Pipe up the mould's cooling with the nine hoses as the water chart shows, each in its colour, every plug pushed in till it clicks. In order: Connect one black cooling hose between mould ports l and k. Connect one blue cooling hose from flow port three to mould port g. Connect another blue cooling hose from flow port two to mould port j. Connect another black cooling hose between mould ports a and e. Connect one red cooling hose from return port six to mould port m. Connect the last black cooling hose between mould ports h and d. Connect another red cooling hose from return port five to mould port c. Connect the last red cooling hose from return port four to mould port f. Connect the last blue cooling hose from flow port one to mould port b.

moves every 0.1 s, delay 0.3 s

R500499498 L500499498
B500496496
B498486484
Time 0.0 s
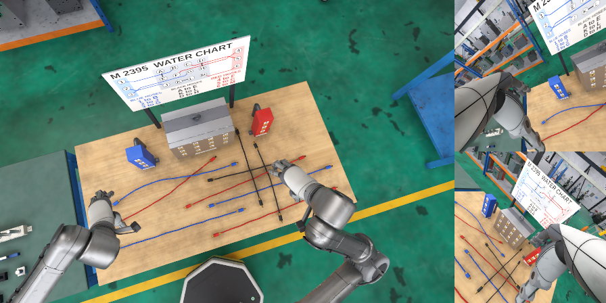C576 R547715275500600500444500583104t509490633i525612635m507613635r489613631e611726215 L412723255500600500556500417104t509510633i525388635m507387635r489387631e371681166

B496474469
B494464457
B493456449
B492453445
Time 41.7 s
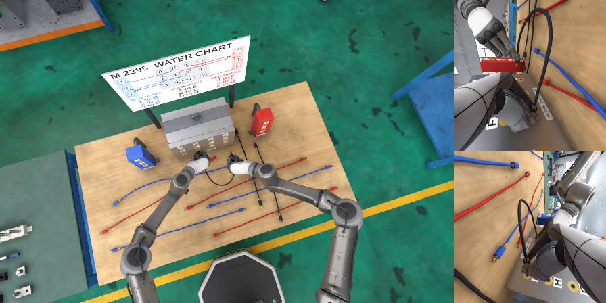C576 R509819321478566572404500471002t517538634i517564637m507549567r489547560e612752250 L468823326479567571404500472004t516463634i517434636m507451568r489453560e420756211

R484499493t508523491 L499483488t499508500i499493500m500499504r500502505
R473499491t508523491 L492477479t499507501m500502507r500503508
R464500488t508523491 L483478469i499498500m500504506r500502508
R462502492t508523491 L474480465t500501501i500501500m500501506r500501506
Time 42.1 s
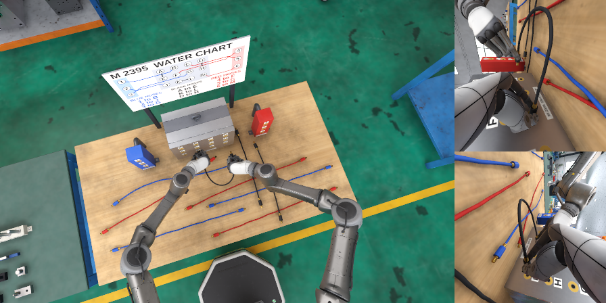C576 R508819320478566572404500471002t517538634i517564637m507549567r489547560e612752250 L468822326479567572404500472006t516464633i517432635m507451568r489453560e419755211

R467505502t508525490i504474490 L469484464499501499500m500500505
R476506511t508525490 L467486465r500500502
R486506516t509529487i504469486 L466488467
R494503515500500500500t509533484i502464481 L465489468m499500501
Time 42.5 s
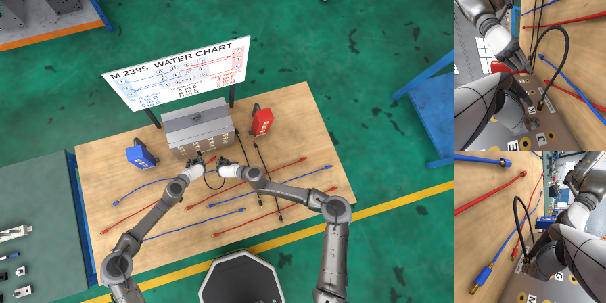C576 R494820317478566572404500471002t517538634i517564637m507549567r489547560e602755253 L461813314479566572404500472015t515471634i516427636m507454576r489457569e405745203

R498499511t510537481i504461478 L464489468
R499498506t510536482i507463480 L465490470
Rt509529487i505471486m500501499r500501499 L467491472
Rt509523491i504477491 L474493478
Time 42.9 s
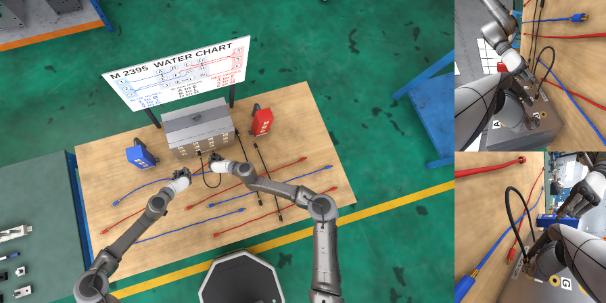C576 R487823324478566572404500471001t517539634i518564637m507549567r489547560e592756255 L446807300480567572404501472014t515471635i516428636m507453579r489457571e390739190

Rt509522491 L483495485
Rt509522491m500499501r500500501 L491498491
Rt509522491 L497499497500500501500
Rt509522491 L499499499
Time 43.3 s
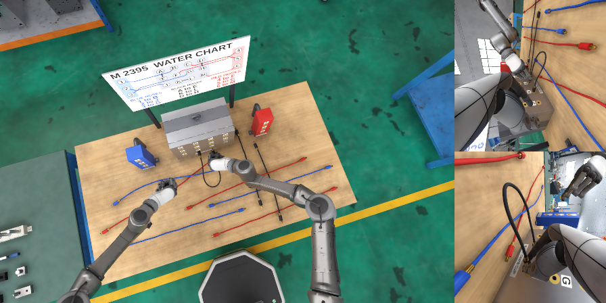C576 R486823325478566572404500471002t517539634i517564637m507550567r489547559e590756255 L432803288480567572404501473014t515471635i517428636m506453580r489457571e380735176

Rt509522491
Rt509522491r500499500
Rt509522491
Rt509522491
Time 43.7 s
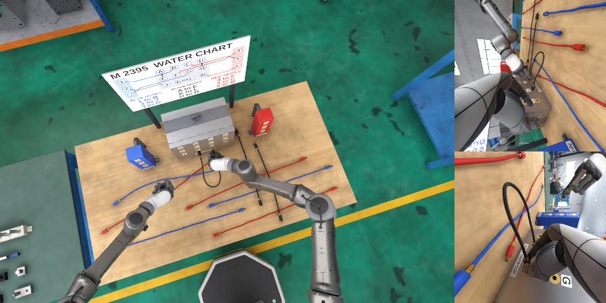C576 R486823325478566572404500471001t517539634i518565637m507549568r489547560e590756255 L430803286480567572404500473014t515471635i517428636m506453580r489457571e379735173

Rt509522491
Rt509522491
Rt509522491
R500499501t509522491
R499500503t509522491
R498500504t509522491
R499499503t509522492
R499498502t509522492
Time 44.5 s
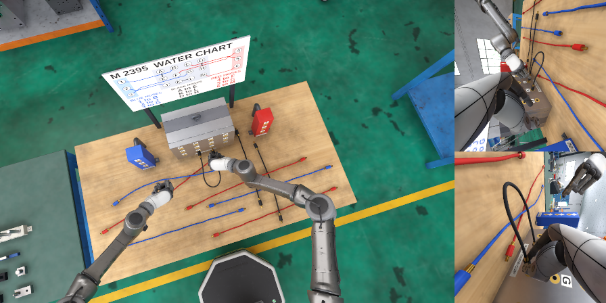C576 R486823326478566572404500471001t517539634i518565637m507549568r489546560e590756255 L429803286480567572404500473014t515471635i517428636m506453580r489457571e379735173

R500498503t509522492
R500498503t510525490i504473489
R500499504t510530487i505468485
R500499505t511534484i507464482
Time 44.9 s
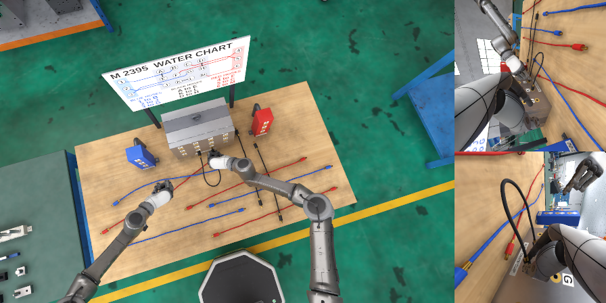C576 R485823327478566572404500471001t517539634i518564637m507549568r489546560e588756255 L429803286480567572404500473014t515471635i517428636m506453580r489457571e379735173

R501499506t511538481i508461479
R500500500500500500500t512542477i510457475
Rt512543475i511456473
Rt512543475
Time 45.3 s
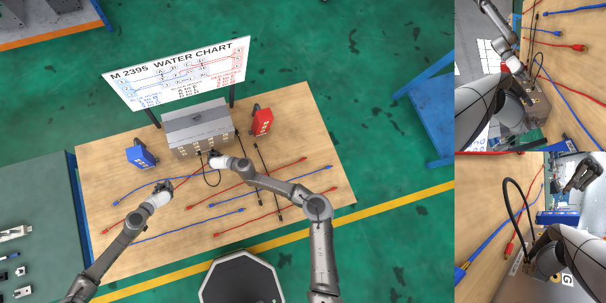C576 R485823328478566571404500470001t517539634i517564637m507549568r489546560e587756256 L430803286480567572404500473014t515471635i517428636m506453580r489457571e379735173

Rt511542476i511455473
Rt511540477i511453472
Rt511539478
Rt511539478
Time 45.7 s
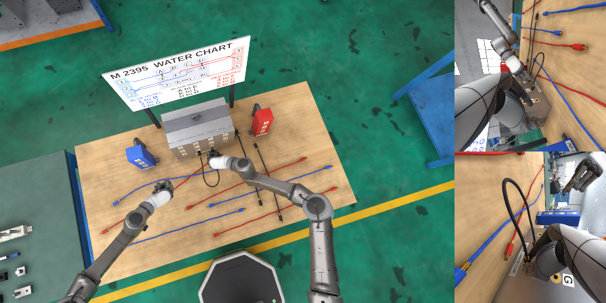C576 R485823327478567571404500470000t517541633i517566637m507549568r489546560e587755256 L430803286480567572404500473014t515471635i517428636m506453580r489457571e379735173

Rt510539478
Rt510539478
Rt510539478
R501499502t510539478
R502500502t510539478
R503499503t510539478
R503498503t510539478
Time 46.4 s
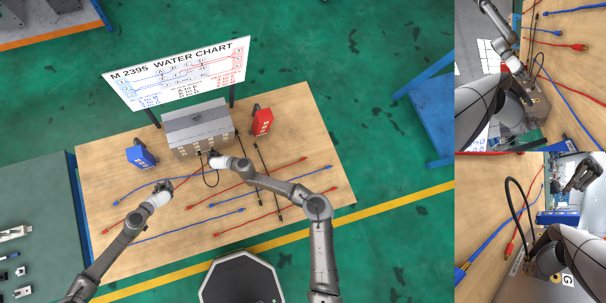C576 R485823327478567571404500470000t517542633i516566637m507549568r489546560e587755256 L430803286480567572404500473014t515471635i517428636m506453580r489457571e379735173

R503497503501501500500t510538478i512451471
R501497500t510537479i511452472
R500497499t509536480i511452473
R499497499t510538479i512451471
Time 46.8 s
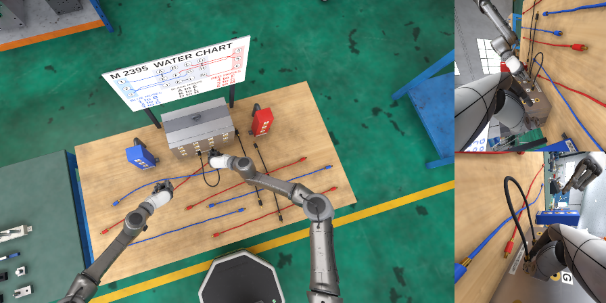C576 R486823328478566571405500470000t517542633i516567637m507549568r489546560e588755256 L429803286480567572404500473014t515471635i517428636m506453580r489457571e379735173

R498498498t510538479
R498500498t510538479
R498501498t510538479
R498502498t510538479
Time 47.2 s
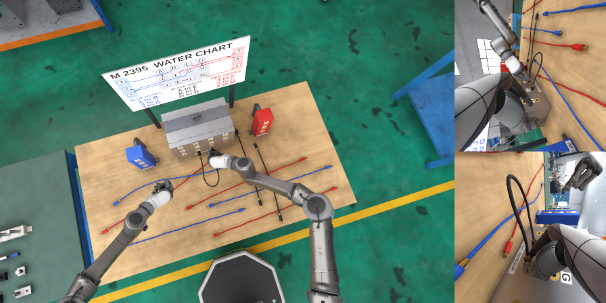C576 R485822328478566572404500471000t517542633i516567637m507549568r489546560e588755256 L430803286480567572404500473014t515471635i517428636m506453580r489457571e379735173

R498502499t510538479
R499503499t510538479
R501502499
R501502500
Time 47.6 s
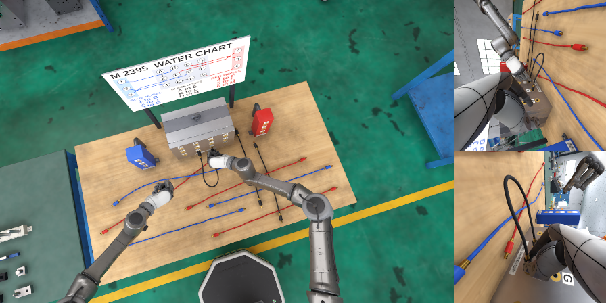C576 R485823328479566572404500471000t517542633i516567637m507549568r489546560e587756256 L430803286480567572404500473014t515471635i517428636m506453580r489457571e379734173

R502502500
R503500500
R503499500
R503498500t509537480i512450470
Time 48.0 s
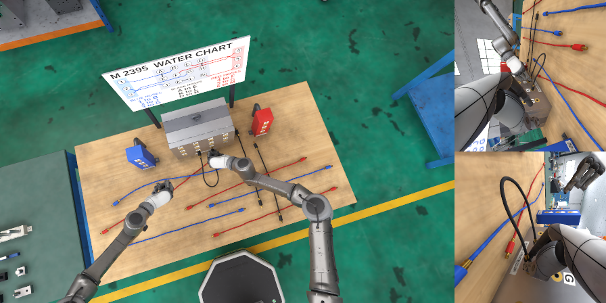C576 R485824328478566572404500471000t517542633i516567637m507549568r489546560e587757255 L429803286480567572404500473014t515471635i517428636m506453580r489457571e379735173

R502497500
R501496500
R500497500
R499498500
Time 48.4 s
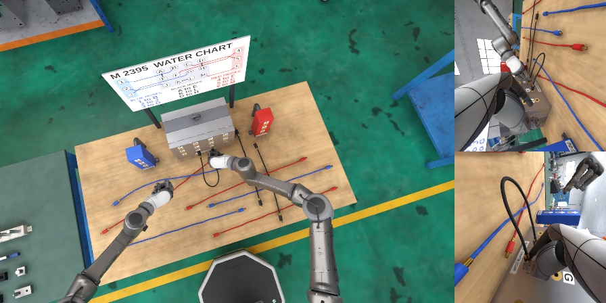C576 R486823328478566572404500471000t518544633i516568637m507549568r489546560e588756255 L429803286480567572404500473014t515471635i517428636m506453580r489457571e379735173

R499500503
R499500504
hold
hold
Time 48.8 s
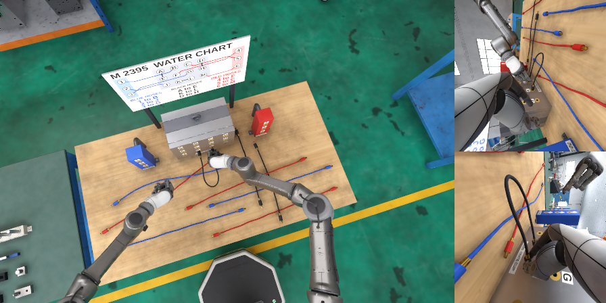C576 R485823329478566572404500471000t517543633i516568637m507549568r489546560e587756256 L430803286480567572404500473014t515471635i517428636m506453580r489457571e379735173

R499500503t508535480i512449469
hold
hold
R500499503
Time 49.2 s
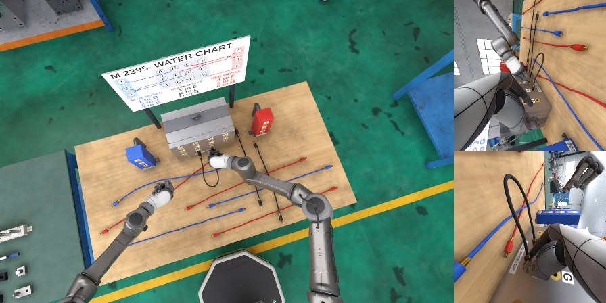C576 R485823329478566572404500471000t517543633i516568637m507549568r489546560e587756256 L430803286480567572404500473014t515471635i517428636m506453580r489457571e379735173

R500499505
R500498506
R500498508
R500499509
R499499511t505537478i511450471
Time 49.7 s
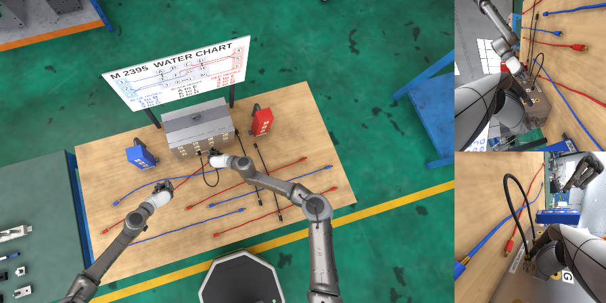C576 R485823329478566572404500471000t518544633i516568637m507549568r489546560e586756256 L430803286480567572404500473014t515471635i517428636m506453580r489457571e379735173

R498499513t505537478
R500501501500500500500t505537478
R500500500t504536479
Rt505536479
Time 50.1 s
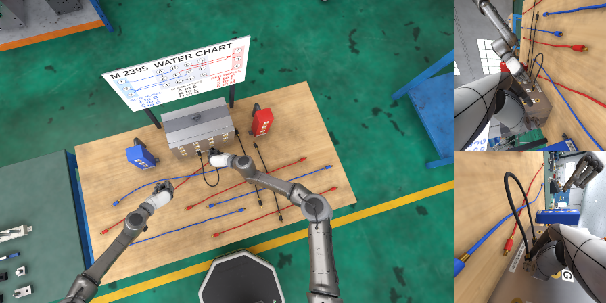C576 R486823330477567571405500470000t518545632i517569637m507549568r489546560e585755256 L430802286480567572404500473014t515471635i517428636m506453580r489457571e379735173

R500498501501501500500t505536479
Rt505536479
Rt505536479
Rt505536479
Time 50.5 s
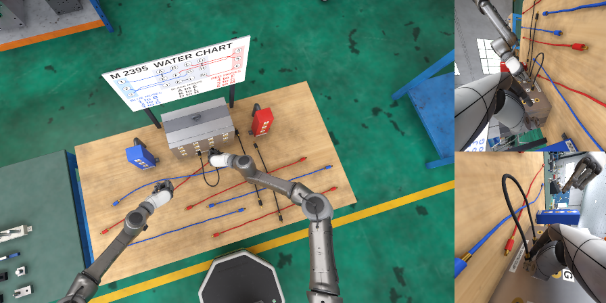C576 R486823330477567571405500470000t518545632i516569637m507549568r489546560e586755256 L430803287480567572404500473014t515471635i517428636m506453580r489457571e379735174

Rt505536479
Rt505536479
Rt505536479
R500499500t505536479
Rt505536479
R499500500t505536479
R500499498t505536479
R500498499t505536478
R500498499t505536478
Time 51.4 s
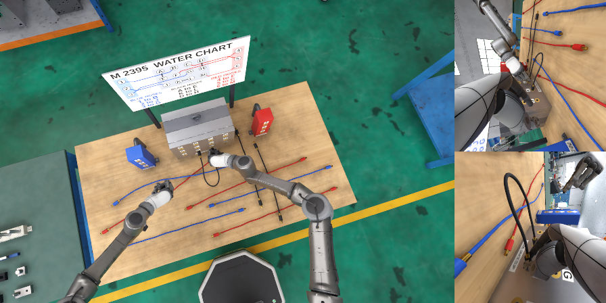C576 R486823330478566571405500470000t518545632i516569637m507549568r489546560e587755256 L429803286480567572404500473014t515471635i517428636m506453580r489457571e379735173

R501498498t505536478
R502499499t505536478
R501499500t505536478
R501499501t505536479
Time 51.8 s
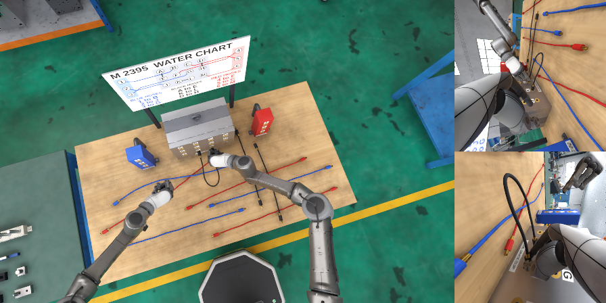C576 R486823330478566571405500470000t518545632i516569637m507549568r489546560e587755256 L429803286480567572404500473014t515471635i517428636m506453580r489457571e379735173

R500499502t505536479
R501499502t505536479
Rt505536478
R502499501t504536479
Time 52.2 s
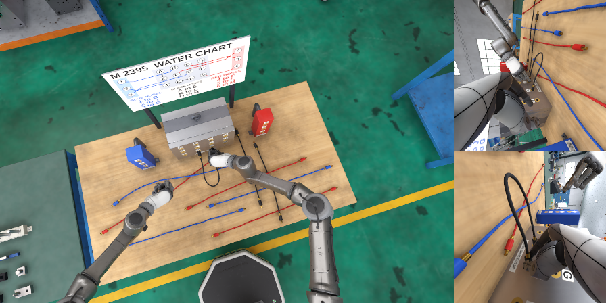C576 R486823330477566571405500470000t518545632i516569637m507549568r489546560e587755256 L429803286480567572404500473014t515471635i517428636m506453580r489457571e379734173

R502500500t504536479
R502501500t504536479
R502501500t504536479
R501501499t504536479
Rt504536479
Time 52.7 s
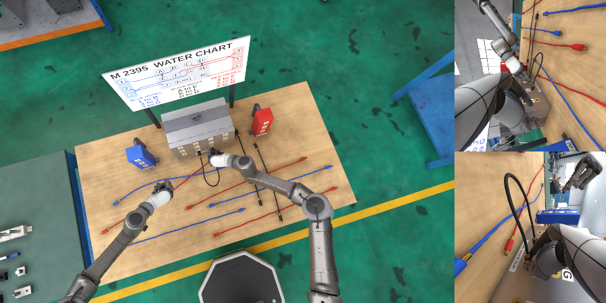C576 R486823330477566571405500470000t518545632i516569637m507549568r489546560e587755256 L429803286480567572404500473014t515471635i517428636m506453580r489457571e379735173

R501501501t504536478
Rt504536478
R501500502t504536479
Rt504536479
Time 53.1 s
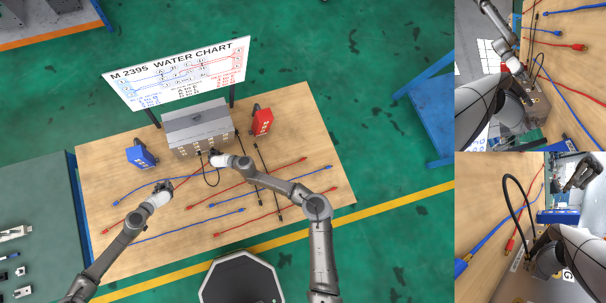C576 R486823330477566571405500470000t518545632i516569637m507549568r489546560e587756256 L429803286480567572404500473014t515471635i517428636m506453580r489457571e379735173

R500501502t504536479
R500501501t504536479
R500500500t504536478
Rt504536478
Rt504536478
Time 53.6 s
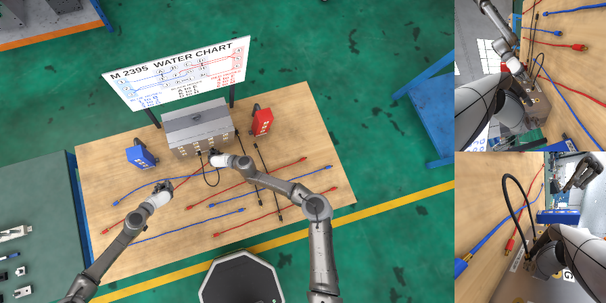C576 R486823330477566571405500470000t518545632i516569637m507549568r489546560e586756256 L430803286480567572404500473014t515471635i517428636m506453580r489457571e379735173

R500499501t504536478
R500499502t504536478
Rt504536478
Rt504536479
R498498501t504536479
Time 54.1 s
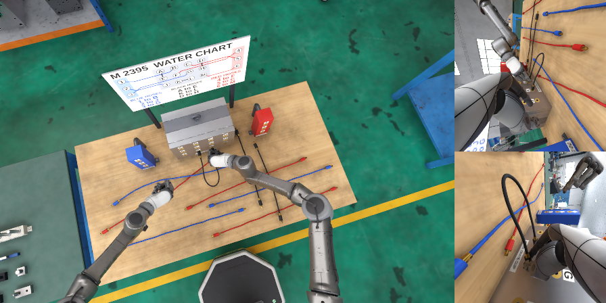C576 R486823330477566571405500470000t518545632i516569637m507549568r489546560e587756256 L430803286480567572404500473014t515471635i517428636m506453580r489457571e379735173

R498498500t504536479
R499498499t504536478
R499497498t504536478
R498496499t504536478
R499496498t504537478
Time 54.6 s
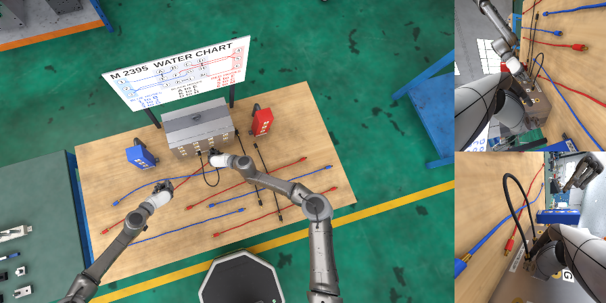C576 R486823330478566571405500470000t518545632i516569637m507549568r489546560e586755256 L430803286480567572404500473014t515471635i517428636m506453580r489457571e379735173

R500497498t504537478
R500498499t504537478
R500498500t504537478
Rt504537478
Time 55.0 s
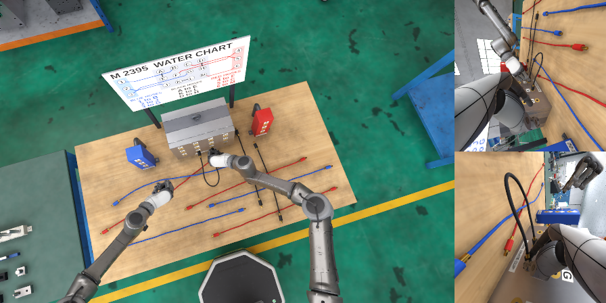C576 R486823330478566571405500470000t518545632i516569637m507549568r489546560e587755256 L430803286480567572404500473014t515471635i517428636m506453580r489457571e379735173

R499498501t504537478
Rt504537478
R500497502t504537478
R500497501t504537478
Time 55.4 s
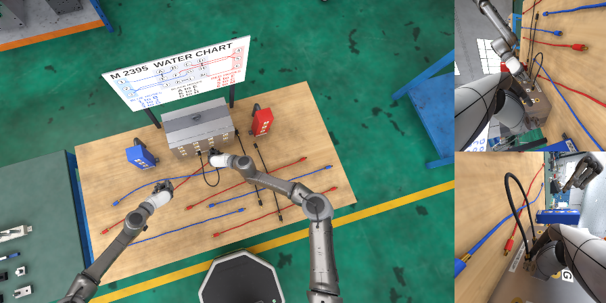C576 R486823330478566571405500470000t518545632i516569637m507549568r489546560e587755256 L430803286480567572404500473014t515471635i517428636m506453580r489457571e379734173

R501497500t504537478
R502497500t504537478
Rt504536478
R503498499t504536478
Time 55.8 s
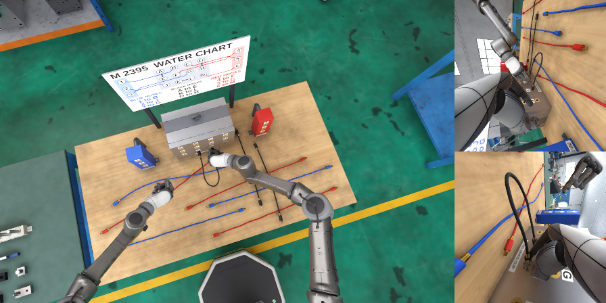C576 R486823330478567571405500470000t518545632i516569637m507549568r489546560e587754256 L429803286480567572404500473014t515471635i517428636m506453580r489457571e379735173

R504499500t504536478
R503499501t504536479
R502498502t504536479
R501498503t504536479
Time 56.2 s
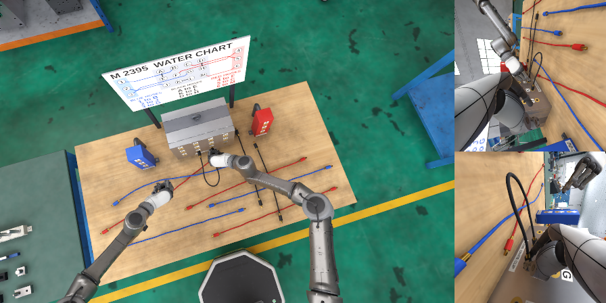C576 R486823330477566571405500470000t518545632i516569637m507549568r489546560e587754256 L429803286480567572404500473014t515471635i517428636m506453580r489457571e379735173

R501498503t504536479
R500498504t504536479
Rt503536479
R501498503t503536479
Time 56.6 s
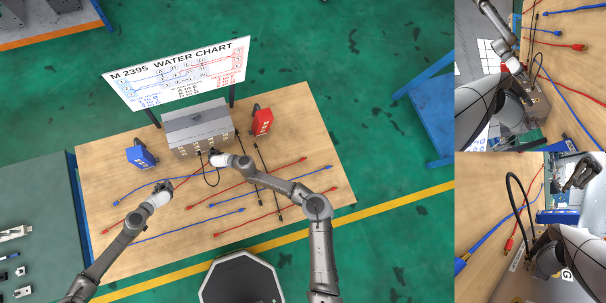C576 R486823330477567571405500470000t518545632i516569637m507549568r489546560e587755256 L429803286480567572404500473014t515471635i517428636m506453580r489457571e379734173

R501499502t503536479
Rt503536479
Rt503536479
R502499502t503536479
R503500502t503536479
R503501502t503536479
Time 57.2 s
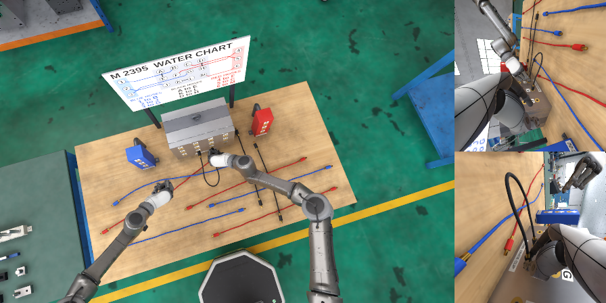C576 R486823330477567571405500470000t518545632i516569637m507549568r489546560e587755256 L430803286480567572404500473014t515471635i517428636m506453580r489457571e379735173

R503501501t503536479
R503501500t503536479
R503501501t503536479
R504501500t503536479
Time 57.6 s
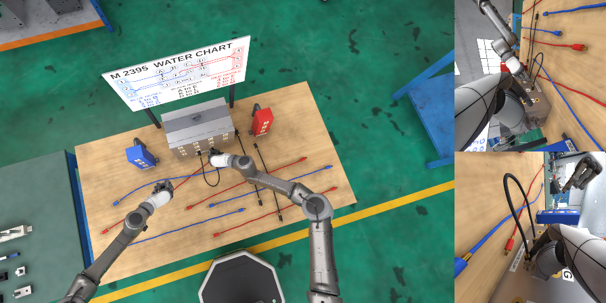C576 R486823330477566571405500470000t518545632i516569637m507549568r489546560e587755256 L429803286480567572404500473014t515471635i517428636m506453580r489457571e379735173

R502500499t503536479
R501500500t503536479
R501500501t503536479
R501499502t503536479
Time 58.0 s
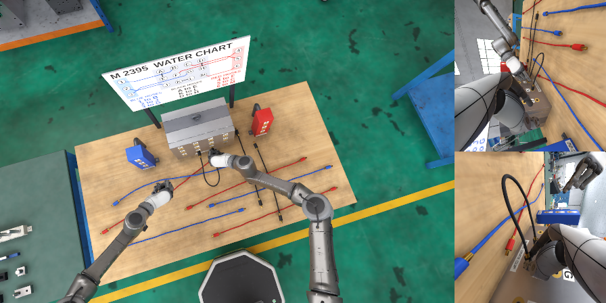C576 R486823330477566571405500470000t518545632i516570637m507549568r489546560e587756256 L429803286480567572404500473014t515471635i517428636m506453580r489457571e379735173

R501499502t503536479
R501500503t503536479
R501501502t503536479
R500501500t503536479
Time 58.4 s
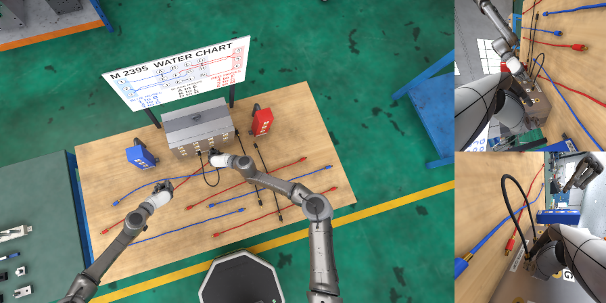C576 R486823330477566571405500470000t518545632i516570637m507549568r489546560e587756256 L429803286480567572404500473014t515471635i517428636m506453580r489457571e379735173

Rt503536479
R500502500500501500500t503536479
R499501499t503536479
R499499499t503536479
R499499500t503536479
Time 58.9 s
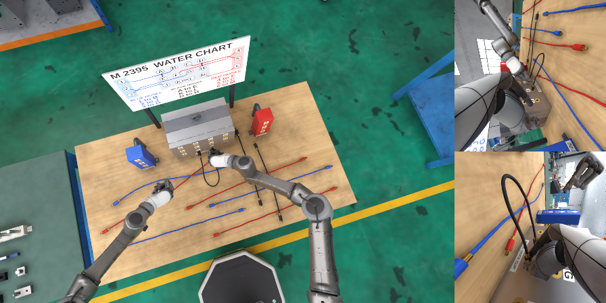C576 R486823330477566571405500470000t518545632i516569637m507549568r489546560e587756256 L430803286480567572404500473014t515471635i517428636m506453580r489457571e379735173

R499499501t503536479
Rt503536479
R500499502t503536479
R499499501t503536479
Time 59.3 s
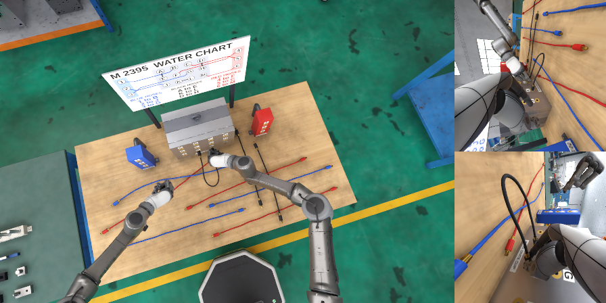C576 R486823330478566572404500470000t518545632i516569637m507549568r489546560e587756256 L430803286480567572404500473014t515471635i517428636m506453580r489457571e379735173

R497499499t503536479
Rt503536479
R497498498t503537478
R498498498t503537478
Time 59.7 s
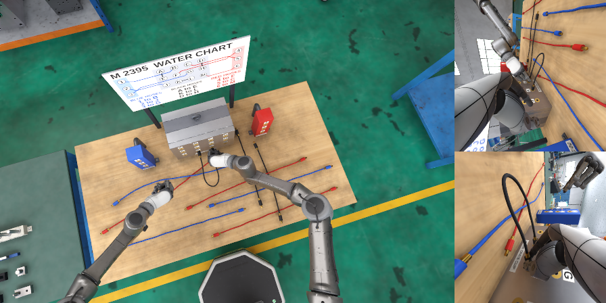C576 R486823330478566572404500471000t518545632i516569637m507549568r489546560e586755256 L430803286480567572404500473014t515471635i517428636m506453580r489457571e379735173

R499499499t503537478
R500499500t503536478
R499498500t503536478
R499498501t503536479
Rt503536478
